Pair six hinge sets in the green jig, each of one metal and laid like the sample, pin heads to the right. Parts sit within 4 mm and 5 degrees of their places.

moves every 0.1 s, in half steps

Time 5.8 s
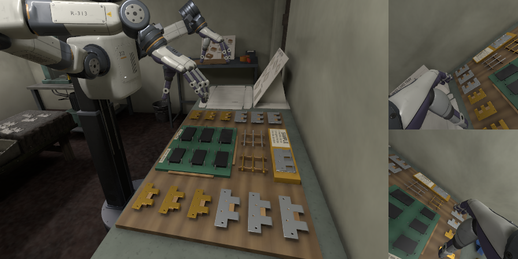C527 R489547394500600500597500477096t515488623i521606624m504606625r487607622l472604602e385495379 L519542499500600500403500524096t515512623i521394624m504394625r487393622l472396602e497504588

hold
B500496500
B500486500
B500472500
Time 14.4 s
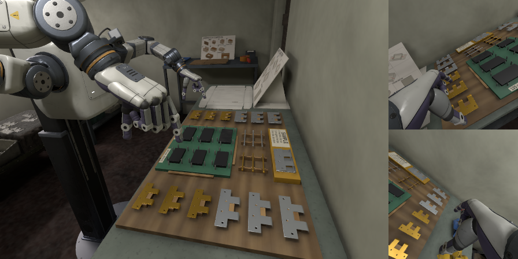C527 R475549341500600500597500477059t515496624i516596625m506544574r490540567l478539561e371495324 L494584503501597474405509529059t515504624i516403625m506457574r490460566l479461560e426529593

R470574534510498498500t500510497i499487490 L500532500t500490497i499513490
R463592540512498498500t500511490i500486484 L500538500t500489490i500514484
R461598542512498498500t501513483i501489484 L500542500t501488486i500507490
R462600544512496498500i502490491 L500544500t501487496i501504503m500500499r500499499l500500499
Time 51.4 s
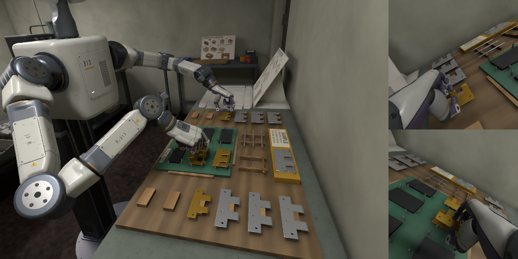C527 R493600407510596525598494482009t518530607i518564608m506544563r490543556l478542551e409586344 L531604494501597474405509529006t517468606i518438608m506457574r491459566l479461560e454552578

R504518509 L502512500t498517502i498483501
R503516504 L502516500m500500501
R500516500 L500516500t499506500
R500514500 L500518500
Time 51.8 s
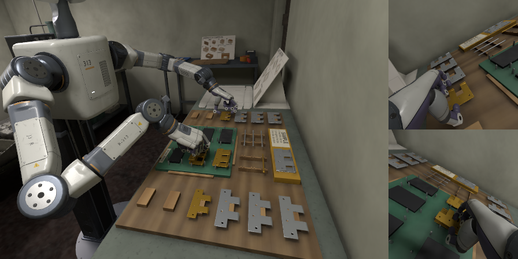C527 R493603408510596525598495482009t518530607i518564608m506544563r490543556l478542551e409588345 L531607494501597474405509530031t516485608i516421609m506457574r491459566l479461560e454553577

R500514500 L500516500t500501500
R500512500 L500514500
L500508500
hold
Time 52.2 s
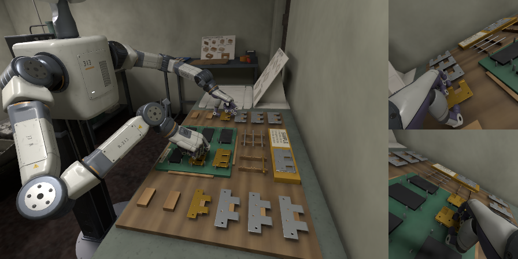C527 R493606408510596525598495482009t518530607i518564608m506544563r490543556l478542551e408588345 L531609494501597474405509530032t516486608i516421609m506457575r491459566l479461560e454554577

hold
hold
R500500500500500502500t499506497i501494497 Lt501496498i501505498
Rt500502499i501498499 Lt500498500i500502500m500500499
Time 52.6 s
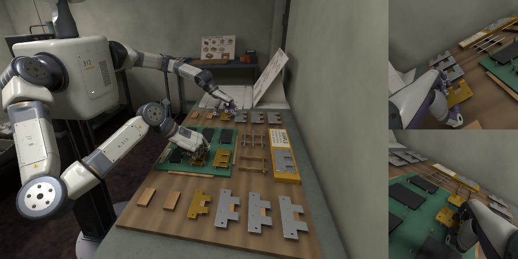C527 R493606408509596525598495482009t518530606i518564608m506544563r490543556l478542551e408588345 L531609494501597474405509529030t516485608i516422609m506457575r491459566l479461560e454554577

Rt500499500i500501500 Lt500496499i500504499m500500498r500500498l500500498
Rt501497501i500503500 Lm500500497r500500497
Lm500500497l500500497
Rt500498500m500499504r500499502l500499501 Lt501495498i501505498m500500497r499500497
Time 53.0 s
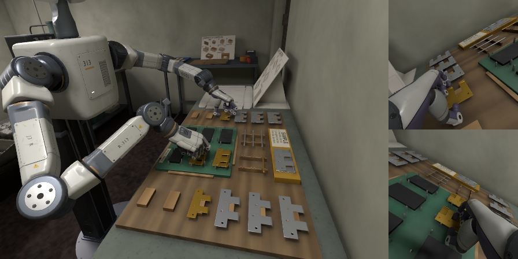C527 R493606408509596525598495482012t518528607i518566608m506544563r490543556l478542551e408588345 L531609494501597474405509529027t516483607i516424608m506457572r491460563l479461558e454554577

R500500500m500499507r500498506l501498505 L500500500m500500497l500500498
R500492500m500498507r500499504l500499504 L500490500m500500497r500499498l500499498
R500484498m500500506r500497504l501499506 L500474498t500495499r500499498
R500470492m500501505r500498504 L494448491t499495499i501506498m500500497r500499498l501499498
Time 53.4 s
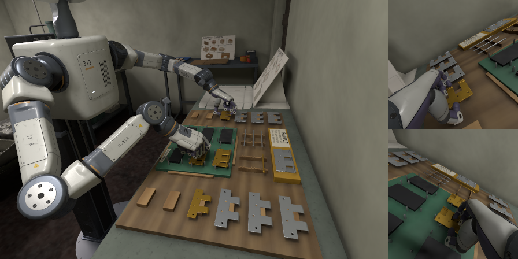C527 R493604408509596525598495482012t518528607i518567608m506543571r490541561l478540555e408588345 L531607494501597474405509529026t517482607i516424608m506457568r490459561l478460555e454553577

R498464480l501499504 L486434478t499494499i501507498r500499497l501499498
R500466459l500500502 L465442448
R500480439498500502500m500500501r500500502 L448464419i501508498m500499498r500499498l500499498e528508476
R500492427e469466457 L435486398e536522465
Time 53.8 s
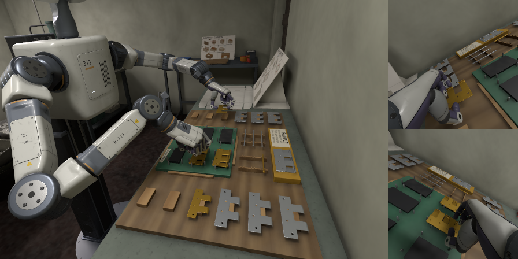C527 R493598401509597525598496482013t518527607i518567608m506544574r490539564l478539559e407584341 L525597485501597474405509529027t516482607i516424608m506456566r490458558l479459553e456552575

R500500425 L435496395t500493498i501507498m500499498r499499498l500500498e540534454
R500502425500500502500r500501501 L435500395500500498500e544538443
R500502427 L433500397
R500502427500500502500 L435498396
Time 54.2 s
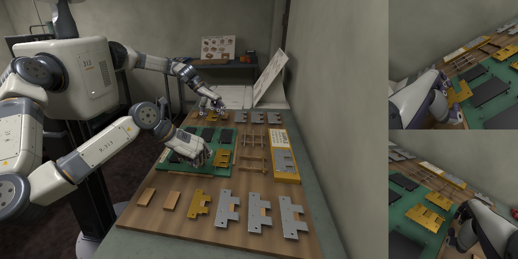C527 R493598386507597524598497482013t518527607i518567608m506544574r490540566l478539559e400578333 L512596465503597474405510529027t516482607i516424608m506455564r490457556l478459551e465559565

R500502427500500502500 L435500395
R500504425 L433500395500500500500
R500502425498500502500 L433500397e541538396
R500502425 L433500395e538534389
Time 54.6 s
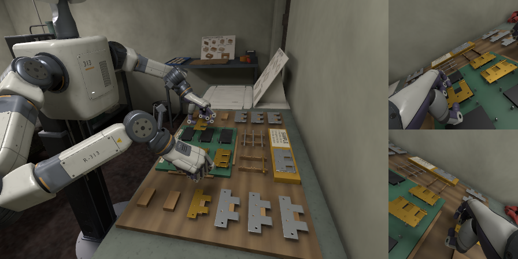C527 R493599372506597524598499483013t518527607i518567608m506544574r490540566l478539559e393572328 L499596444503597474405510529027t516482607i516424608m506455564r490457556l478459551e473568547

R500504427 L435500395e532532382
R501510433500500502500 L435500396500500498500e521530380
R501516441 L435500398e515524377
R499520462 L436502402e505522381
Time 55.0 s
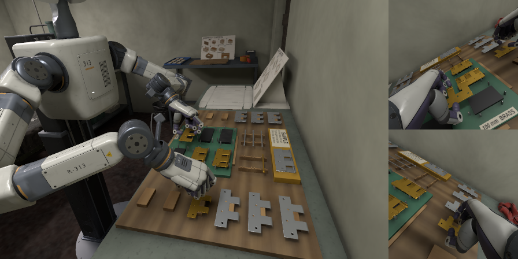C527 R493601358504597524598500483013t518527607i518567608m506544574r490540566l478539559e389568325 L486596424504596474405511529027t516482607i516424608m506455564r490457556l478459551e478574523

R499524482 L442508411e498520394
R499516496 L460520439e491518431
L479528467e490514467
L494522491
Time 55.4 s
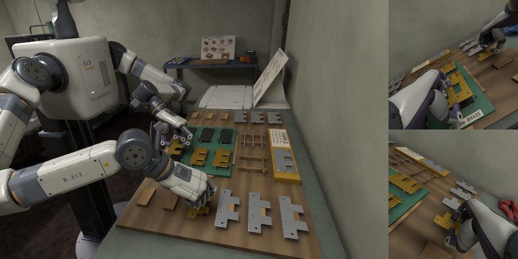C527 R493604356504597524598500483013t518527607i518567608m506544574r490540566l478539559e387568325 L477600411504597474405511529027t516482607i516424608m506455564r490457556l478459551e476578508

hold
hold
hold
R500500500500500502500 L498510500
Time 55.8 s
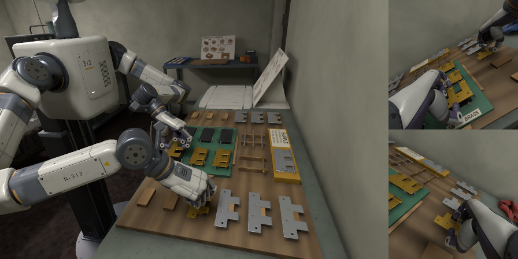C527 R493604356504597524598500483013t518527607i518567608m506544574r490540566l478539559e387568325 L477601410504596474405511529027t516482607i516424608m506455564r490457556l478459551e476578508

L496520501
L496526501498498502500
L498522500
L500518500500500500500
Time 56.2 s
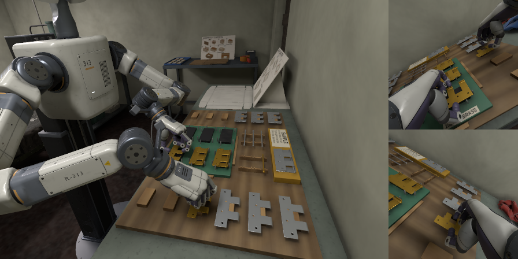C527 R493604356504597524598501483013t518527607i518567608m506544574r490540566l478539559e388568325 L476605410503596473405511528027t516482607i516424608m506455564r490457556l478459551e474580509

L500512500
hold
hold
L500500500
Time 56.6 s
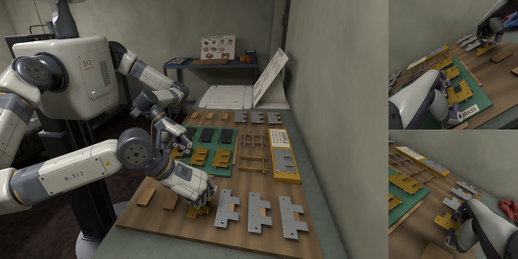C527 R493604356504597524598501483013t518527607i518567608m506544574r490540566l478539559e388568325 L477607410503596474405511529027t516481607i516424608m506455564r490457556l478459551e474581509

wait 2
Lt500497499i501504499
Lt500499500i500501500
Lt499502501i499498500
Lt499503502i499496502
hold
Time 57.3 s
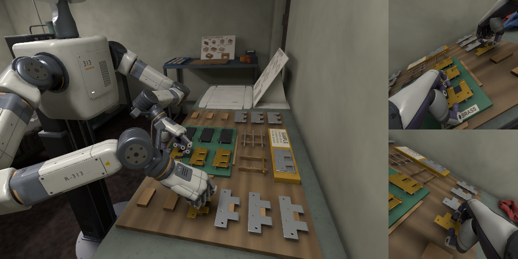C527 R493604356504597524598501483013t518527607i518567608m506544574r490540566l478539559e388568325 L477607410503596474405511529029t516483608i516422608m506455564r490457556l478459551e474581509

Lt500502501i500499501m500501504r500501502l500500502
Lm500501507r500502506l500501503
Lm500501507r500501505l501502506
L500494500m500500506
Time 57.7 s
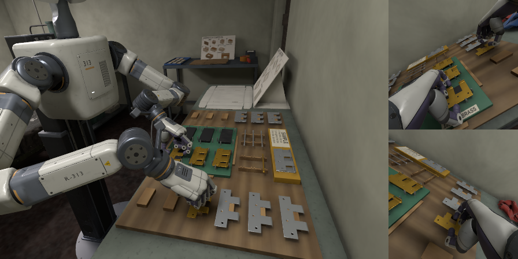C527 R493604356504597524598501483013t518527607i518567608m506544574r490540566l478539559e388568325 L477607410503596474405511529031t516485609i516421610m506457570r490459561l478460554e474581509

L500484500m500500504r501502503l500500503
L511470496r501502503l500500502
L531460490r500501503l500500502
L560462484500500498500e523466492
